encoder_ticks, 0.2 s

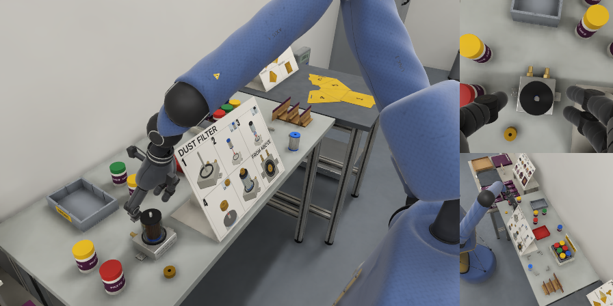R joints 145 4 -121 115 -46 21 -81, 650 148 160, 31 7 -95, 21 -98 -1, 76, tips 0 -50 176, 15 49 178, -15 48 178. Torso joints 494. Base. Camera 46 486 774, 56 -60 -56, -72 -69 1
3698,2096,675,3357,1523,2288,1123,76,0,-50,176,15,49,178,-15,48,178,494,0,0,2048

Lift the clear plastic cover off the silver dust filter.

3675,2087,669,3365,1526,2258,1131,77,0,-51,176,15,50,178,-15,49,178,494,0,0,2048
